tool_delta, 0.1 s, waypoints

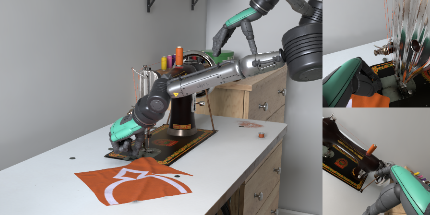R 214 155 1467, 0 100 0, -91 0 42, 96, tips 15 -12 123, 21 106 124, 4 106 125, -13 107 122, -28 104 102. L -69 382 1241, 12 91 40, 95 1 -31, 0, tips 16 -39 124, 17 -51 125, 6 -44 73, -10 -40 65, -21 -39 59. Camera 399, 0 21 98, 100 -1 0

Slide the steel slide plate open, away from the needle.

R500502501500500500500 L491500506499500501501t501479492i504521491m500500499r500500500l500499498
